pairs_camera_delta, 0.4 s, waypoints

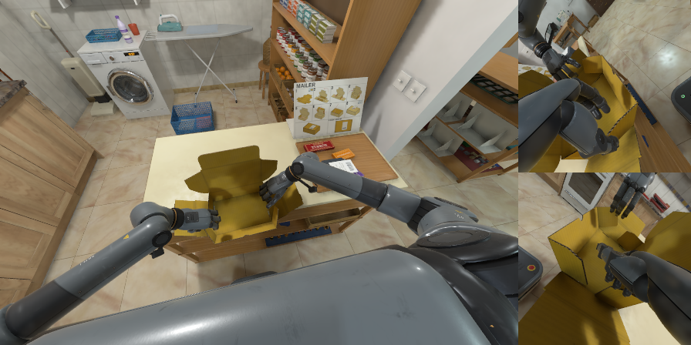R 70 106 748, -2 56 83, -97 18 -14, 0, tips 67 95 79, 27 73 101, 6 75 107, -15 70 102. L -195 203 639, -3 46 89, -97 20 -14, 40, tips 17 -19 124, 26 -75 124, 6 -75 125, -15 -75 121. Base. Head -12 55. Camera 1580, 0 -58 -82

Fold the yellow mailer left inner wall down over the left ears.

R: position x=+1 y=+2 z=+3 rotation rx=-0.6 ry=+0.6 rz=-0.3 thumb thumb_x=-1 thumb_y=+0 thumb_z=+0 index index_x=+0 index_y=+0 index_z=+0 middle middle_x=+0 middle_y=+0 middle_z=+0 ring ring_x=+0 ring_y=+2 ring_z=+1 | L: position x=+3 y=+17 z=+25 rotation rx=+0.5 ry=-0.4 rz=+0.3 grip=+1 thumb thumb_x=+0 thumb_y=+0 thumb_z=+0 index index_x=+0 index_y=+0 index_z=+0 middle middle_x=+0 middle_y=+0 middle_z=+0 ring ring_x=+0 ring_y=+0 ring_z=+0 | base forward=+0 left=+0 turn_left=+0.0 | head pan=-0.2 tilt=-0.1
